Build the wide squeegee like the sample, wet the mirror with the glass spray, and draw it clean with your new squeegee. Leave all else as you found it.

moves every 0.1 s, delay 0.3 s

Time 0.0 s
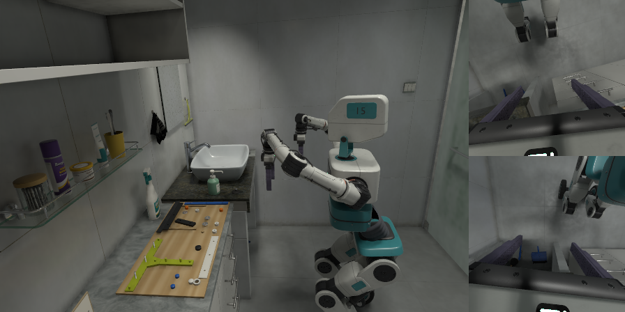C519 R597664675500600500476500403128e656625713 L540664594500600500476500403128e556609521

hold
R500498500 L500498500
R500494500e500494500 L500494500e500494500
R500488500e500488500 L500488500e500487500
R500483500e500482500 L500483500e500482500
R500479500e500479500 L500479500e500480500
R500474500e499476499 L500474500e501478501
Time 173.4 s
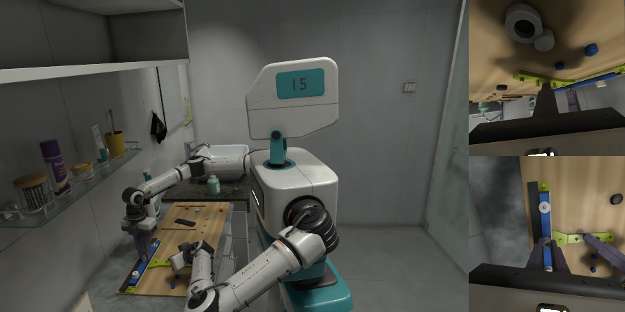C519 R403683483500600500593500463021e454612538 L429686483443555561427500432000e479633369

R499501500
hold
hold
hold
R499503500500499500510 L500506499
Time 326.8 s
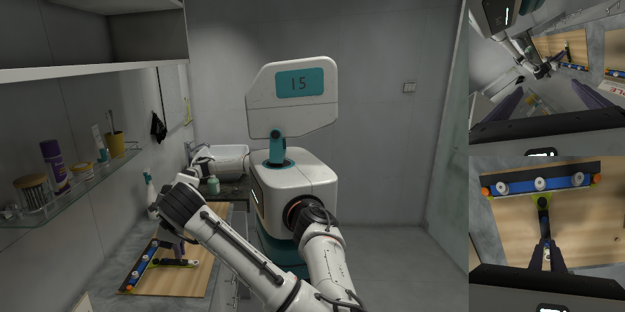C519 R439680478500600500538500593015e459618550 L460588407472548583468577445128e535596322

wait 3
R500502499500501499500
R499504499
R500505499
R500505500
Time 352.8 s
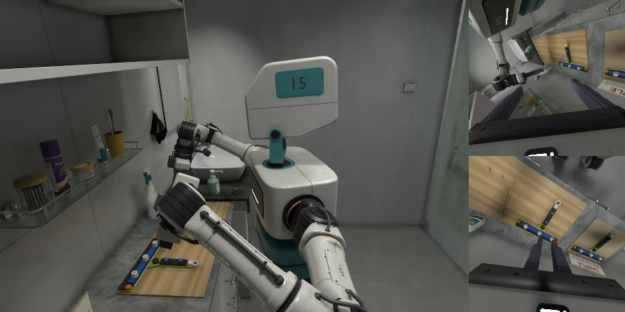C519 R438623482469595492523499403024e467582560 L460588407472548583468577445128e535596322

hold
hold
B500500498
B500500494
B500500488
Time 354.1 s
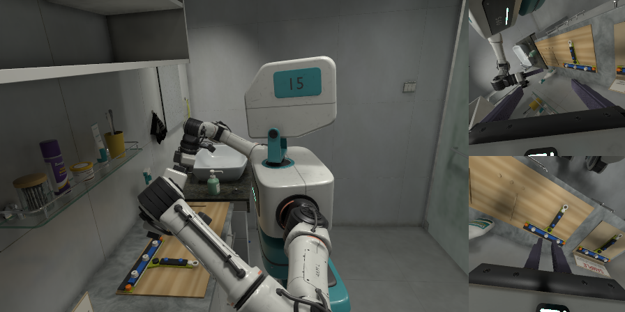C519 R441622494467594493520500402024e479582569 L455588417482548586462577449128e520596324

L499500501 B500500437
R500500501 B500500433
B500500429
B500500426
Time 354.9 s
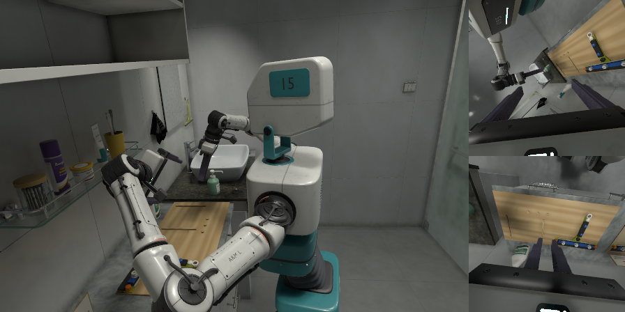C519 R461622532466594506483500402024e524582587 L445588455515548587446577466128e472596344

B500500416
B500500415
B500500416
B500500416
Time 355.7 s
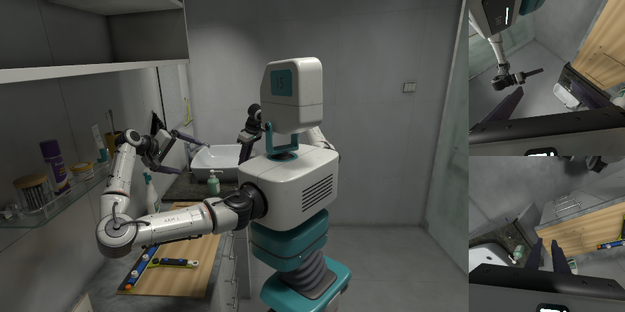C519 R504622564473594521439500420024e589582583 L455588503553548570437577495128e426596397

B500500426
B500500430
B500500434
B500500438
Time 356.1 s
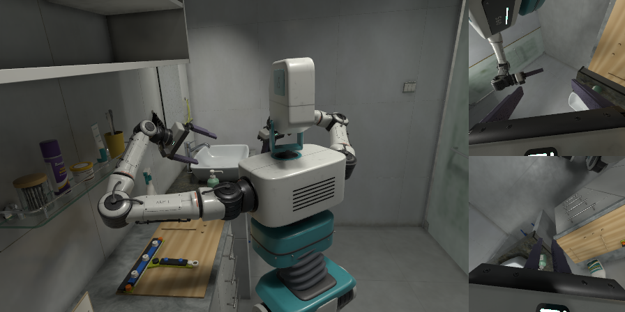C519 R534622572480594527420500440024e618582570 L470588527570548553438577512128e414596428

B500500442
B500500447
B500500453
R499500500 B500500459
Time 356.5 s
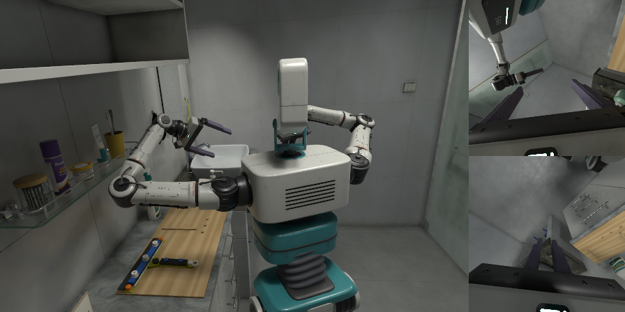C519 R558622573485594531409500457024e639582554 L486588542579548538442577525128e410596456

L499500499 B500500464
B500500470
B500500476
B500500483
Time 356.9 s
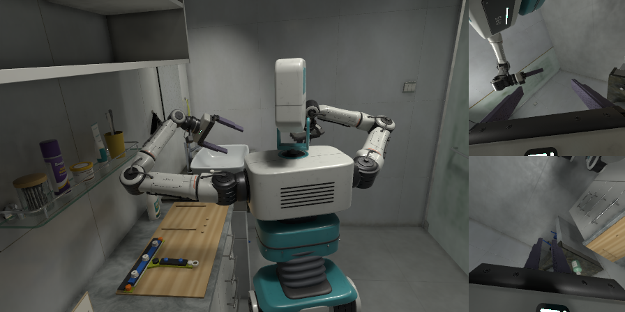C519 R574622571490594533404500471024e652582539 L499588550584548526446577533128e411596477

R499500500 L499500500 B500500489
hold
hold
hold
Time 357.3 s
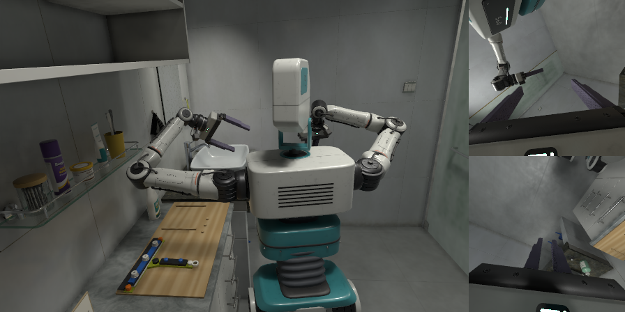C519 R582622568493594533402500479024e657582531 L506588554586548520448577537128e413596487

hold
hold
L498502499500501501500
L496506498499502503460
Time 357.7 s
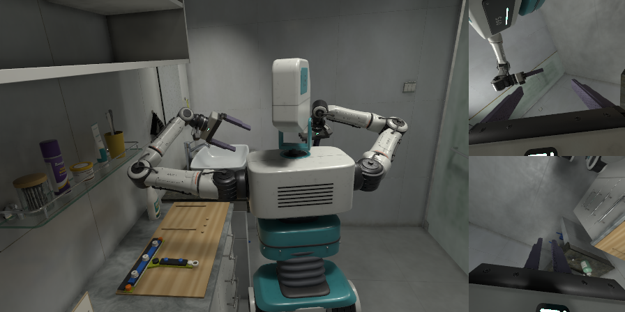C519 R583622568493594533402500479024e658582531 L506588554586548519449577537128e413596488

L490515497497504506460
L483525495495506510460
L474536492493509515500
L468544490492512519471
L465548490491513520500
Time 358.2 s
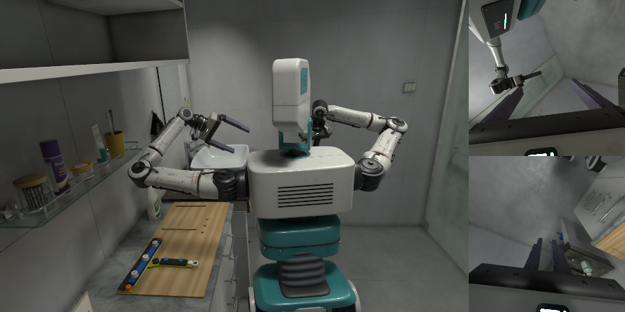C519 R583622568493594533402500479024e658582531 L504591553584552515446575538128e413596489

L464549489491513521500
L463549489491513522500e504497512
L462548489491513522500e505498514
L461546489491514521500e505501514
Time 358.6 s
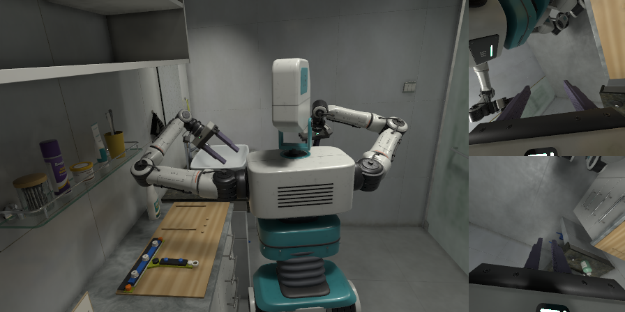C519 R583622568493594533402500479024e658582531 L491609550569572496435565540081e415596493

L461546490491513521500
L461545490492513522500
L461545490491513522500e505501512
L461540494491514521500e507492514
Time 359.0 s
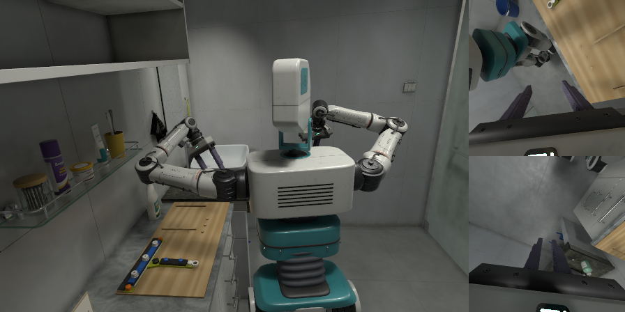C519 R583622568493594533402500479024e658582531 L474630545540588474426548547080e417596499

L461533499491514521500e510487518
L462522506492514522500e515482524
L463512513492514522500e521477529
L463501521491514522500e529474535
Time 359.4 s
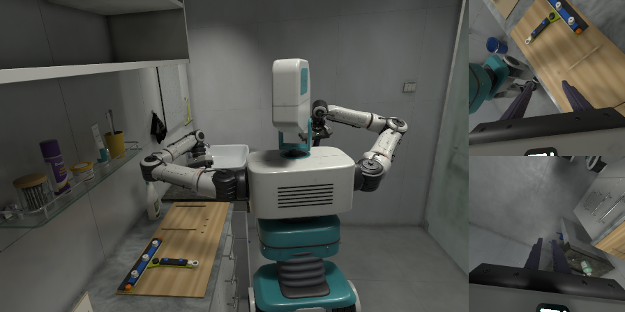C519 R583622568493594533402500479024e657582531 L457650542504590458424530557080e419596504

L463494526491513522500e533477535
L464490529492514522500e534484533
L465488529492514522500e534490530
L465488530491514522500e533498528
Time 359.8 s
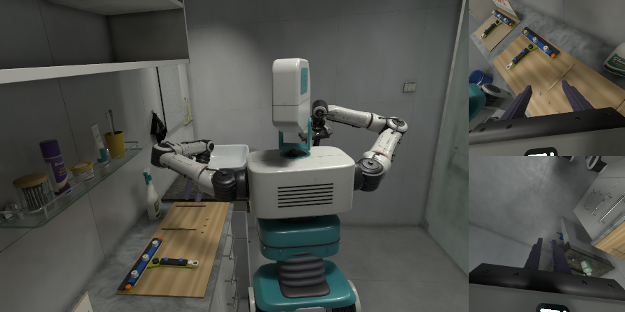C519 R583622568493594533402500479024e657582531 L440656547466579449430515570080e428587517

L466488531491515522500e530505525
L466489532491515522500e527511522
L467489532491515521500e524514519
L468489531491514521500e520519516
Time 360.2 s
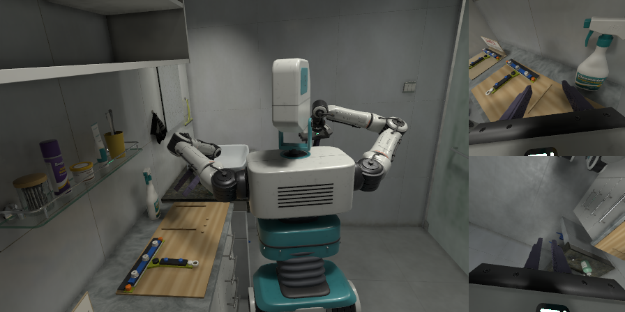C519 R583622568493594533402500479024e657582531 L427651558437559450440504580080e443583530

L471489530492514520500e513522512
L476492526493512517500e505523506
L482495520495509513500e501521503
L489498512497506508500e500514502
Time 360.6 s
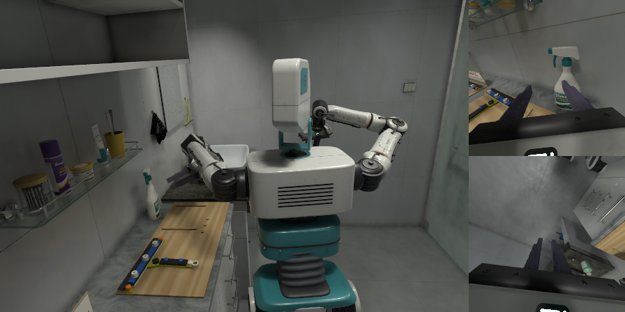C519 R583622568493594533402500479024e657582531 L410644574411523461460499592080e454589539

L494499506498504504500e499505500
L498500502
L499501500
hold
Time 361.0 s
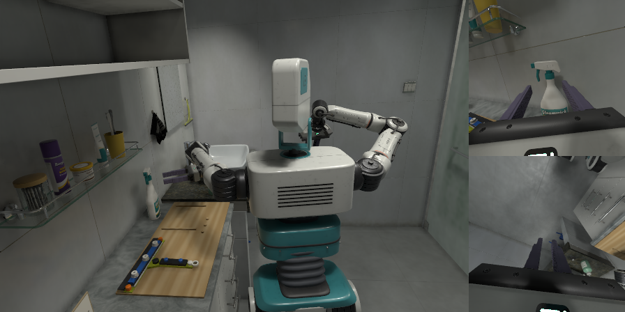C519 R583622568493594533402500479024e658582531 L402641583404501473473500596080e456597541

L500501500
L500501500
L496501497
L491500494500501500500
L483500489500503500500
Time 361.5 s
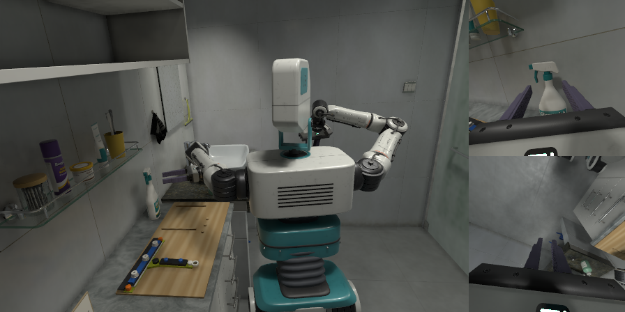C519 R583622568493594533402500479024e658582531 L402641583403500474474500597080e456598541

L477500486500504500500
L473501487500503500500e472499482
L471500490e473505481
L470500491e476508482
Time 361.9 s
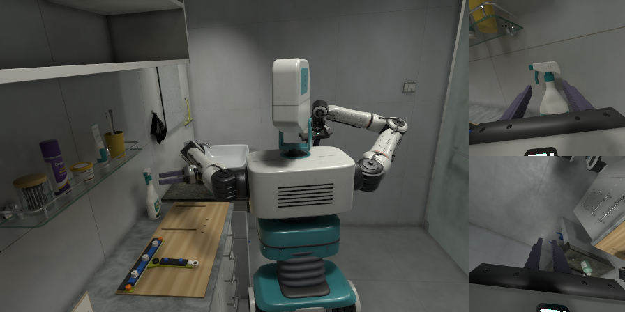C519 R583622568493594533402500479024e658582531 L396641580403500477477500597080e452596538

L472500493500500500500e480510485
L477500495e485509488
L483500496e488507489
L489500497e491505491
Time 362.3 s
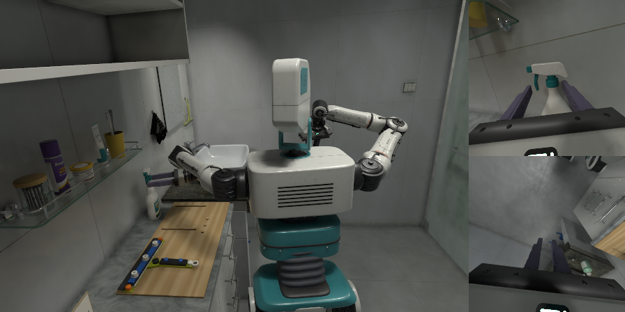C519 R583622568493594533402500479024e658582531 L384641576402500479479500598080e440597531

L493500498500500500485e495503495
L496499500e496503495
L499498501e498503498
L500497500e497501496
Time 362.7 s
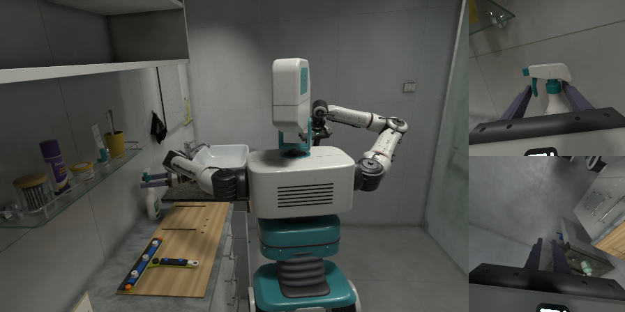C519 R583622568493594533402500479024e658582531 L377641574402500479479500598080e435600526

L500496500501500500493e496501495
L500497499502500501500
L500496499503500502500
L501495500506500502500
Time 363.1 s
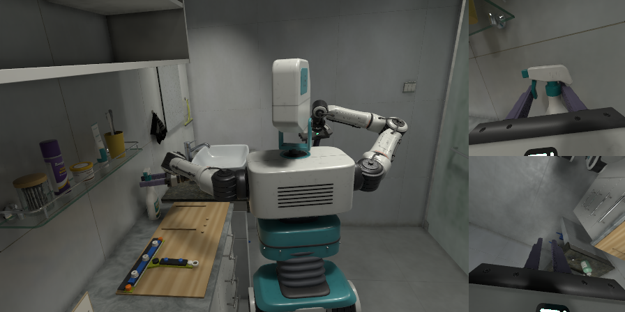C519 R583622568493594533402500479024e658582531 L376640574402500479479500598062e433601525

L501495501507500501495
L501496500504500501500
L500497500502500501500
hold
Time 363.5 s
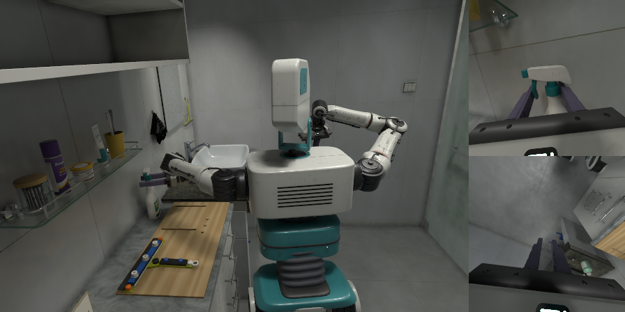C519 R583622568493594533402500479024e657582531 L376640574402500479479494598060e433602524

L501497500
hold
hold
L500496499502500500500
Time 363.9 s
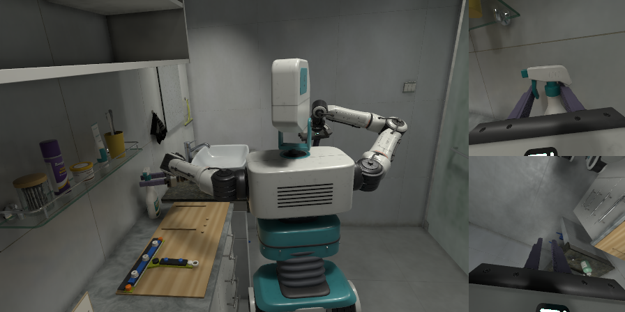C519 R583622568493594533402500479024e657582531 L376640574402500479479492597060e433602524

L500493499504500501500
L501490499505500501500
L503486500507500502500
L506482500508500502500
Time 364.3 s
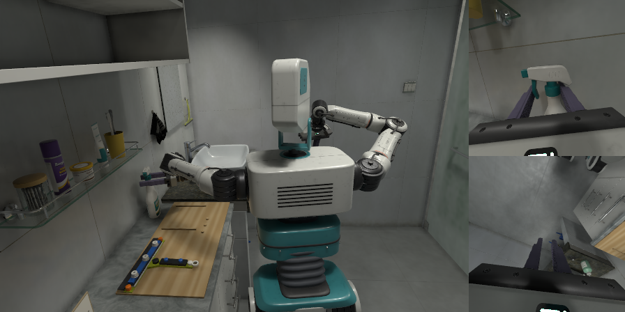C519 R583622568493594533402500479024e657582531 L376639574402500479479491597060e432602524

L511479502507500502500
L517478504505500501500e505483503
L524477508504502501500e512474509
L528477511502505500500e514470509
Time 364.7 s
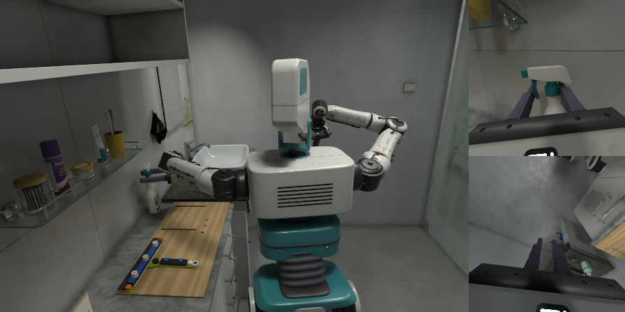C519 R583622568493594533402500479024e657582531 L377634574402500479480482596060e431599523

L529479517501510500500e510473503
L529480523501516500500
L529483529501521500500e495489491
L530484533501524500500e489497487
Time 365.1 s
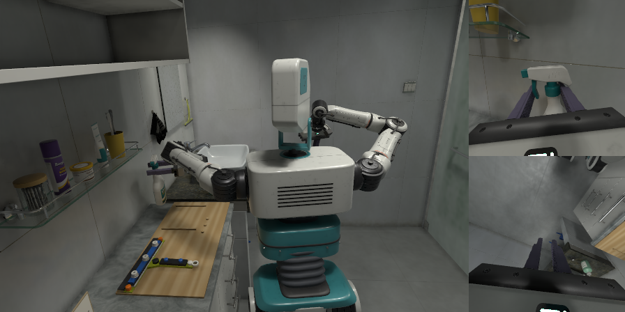C519 R583622568493594533402500479024e657582531 L387625578401500483484478596060e435590525

L530485534501526500500e485502484
L531484535502527500500e484504483
L533484534502527500500e484506482
L535484533501527500500e484510482
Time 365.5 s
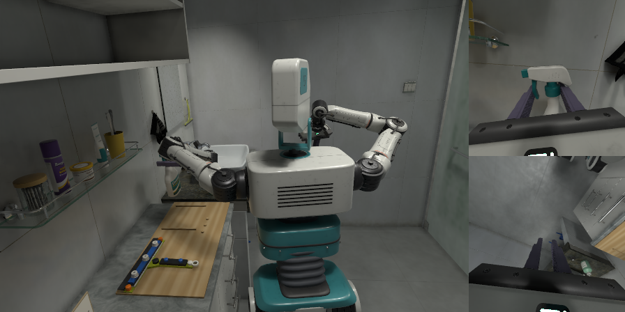C519 R583622568493594533402500479024e658582531 L401618591402501518517478596060e434584522

L538485529501527501500e485510482
L541484523501526500500e488502482
L547485515501525500500e490498483
L553485508501524500500e492497485
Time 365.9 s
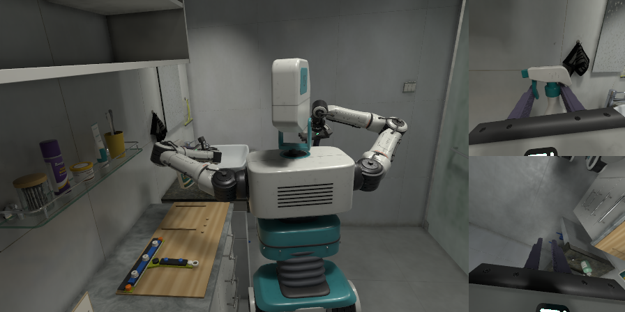C519 R583622568493594533402500479024e658582531 L414613604414501551550478584060e427587515

L557487503501523500500e494497488
L558487500501522499500e496496490
L559487498501522499500
L560487497500522499500
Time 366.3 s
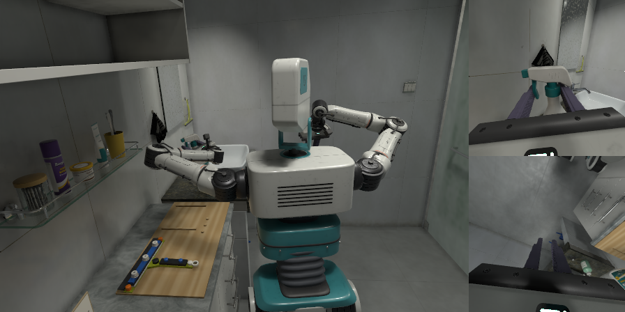C519 R583622568493594533402500479024e658582531 L437606611443500582580478556060e423587508

L560487497500522499500
L559487497501522499500
L558487496501521500500e500494498
L555488496500520500500e502492500
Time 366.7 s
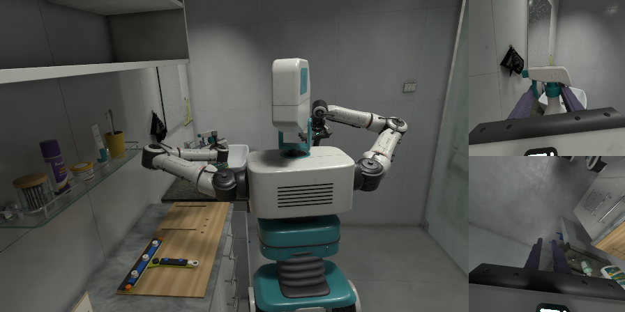C519 R583622568493594533402500479024e658582531 L463602610473500596594478527060e421586504

L546490496500517499500e502495501
L535492496500513499500e501497501
L521495498500508499500e501498501
L510496499500504499500
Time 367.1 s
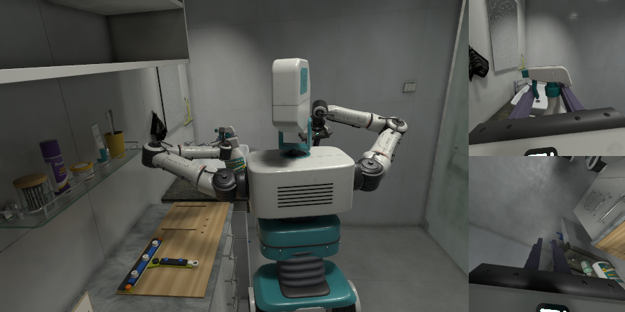C519 R583622568493594533402500479024e658582531 L488597608503500600598478497060e421584504

L504497500
L501498499500501499500
hold
hold
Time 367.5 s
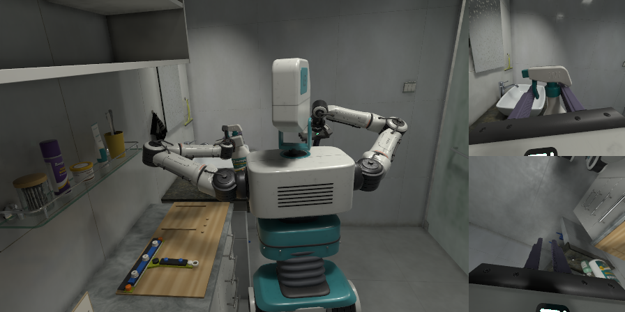C519 R583622568493594533402500479024e658582531 L496596607514500599597478487060e422583505

hold
B501500495
B502500485
B504500473
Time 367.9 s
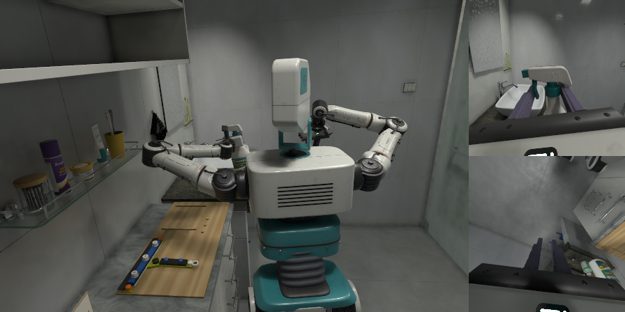C519 R583622568493594533402500479024e658582531 L496596607515500599596478486060e422583504

L502498501 B506500463
B508500454
R501500499 B509499446
R501500499 B510499438
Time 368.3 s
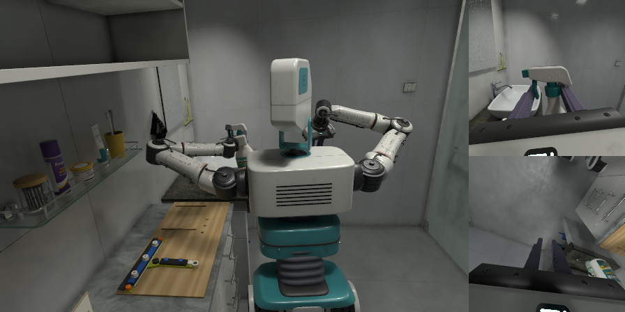C519 R589622567495594534401500485024e660582527 L505596611520500598596478480060e424583510

R502500499 B511499431
L501498499 B512500426
L501498499499500499500 B512499424
B513499422
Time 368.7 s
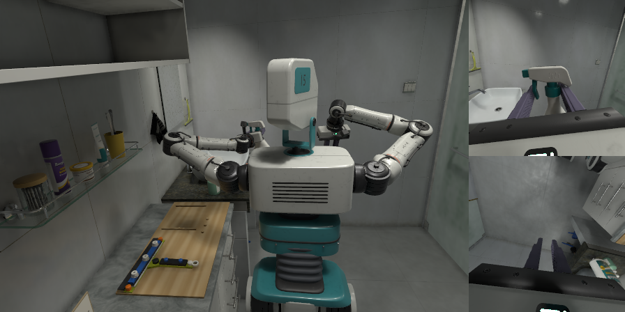C519 R607622563501594534400500502024e670582512 L532596621537500593591478464060e434583534

B513499421
B513499422
B512499425
B511499429
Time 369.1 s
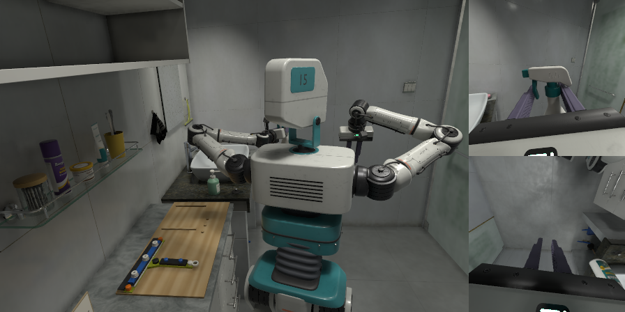C519 R630622552509594533403500526024e679582488 L571596626557500582580478444060e455583564

B510499435
B509500442
B508500450
R499499500 L498499500 B507500459
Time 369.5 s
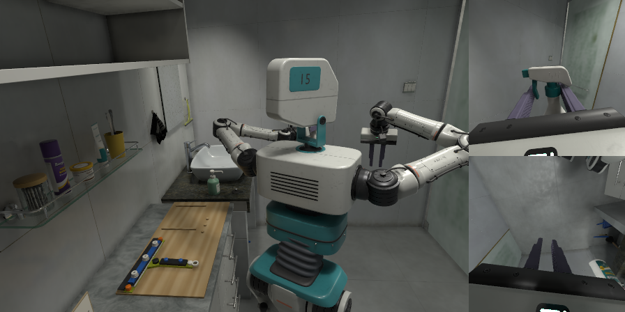C519 R649622537516594530411500546024e683582463 L608596622574500567565478428060e482583588

B505500469
B503500479
L498498500 B502500490
R498500500 L497498500 B502500499
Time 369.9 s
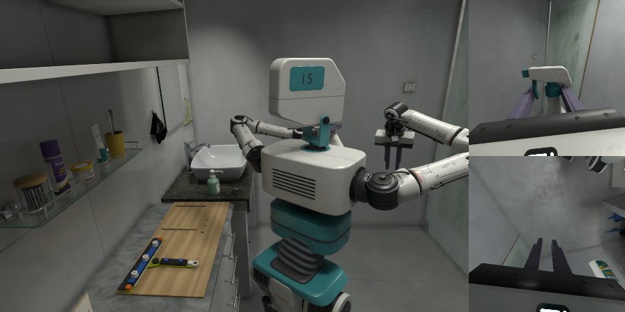C519 R659622526520594528418500558024e682582445 L629596616582500557555477420060e503583601

R499500501 L498498500 B505500505
B511500510
B517500514
B522500518
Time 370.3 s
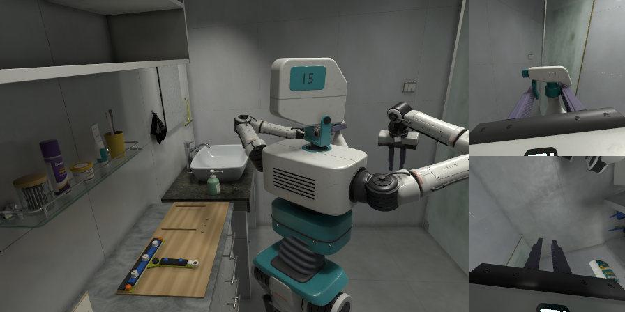C519 R661622523521594527421500561024e681582442 L634596614584500554552478418060e508583604

B526500521
B531501526
B536501530
R500500501 L499499501 B540501534
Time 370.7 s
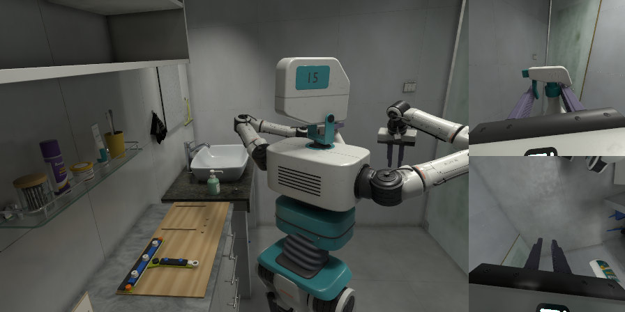C519 R665622533519594528418500557024e688582451 L633596623582500558556478420060e507583606

B544502537
R499500500 B549502540
B553502544
B556502547
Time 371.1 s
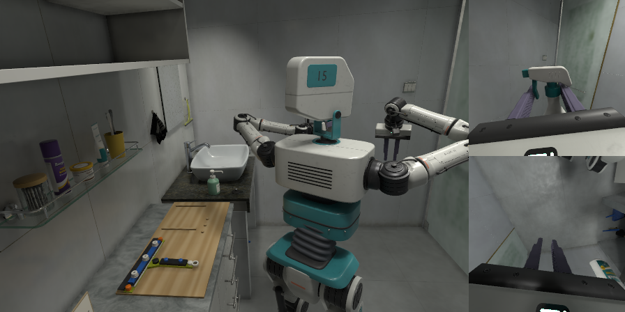C519 R670622555517594530413500549024e700582474 L630596641576500565563478426060e507583612

B559503550
L499498500 B562503552
B564503554
B567504556
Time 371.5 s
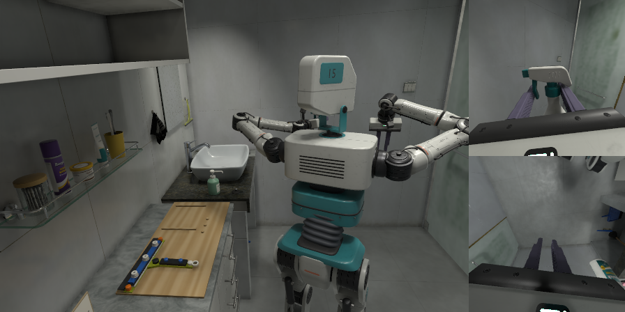C519 R675622583513594531408500538024e715582510 L625596663568500573572478434060e505583620

B569504558
B571504560
L499499500500499499500 B572504561
B573504561
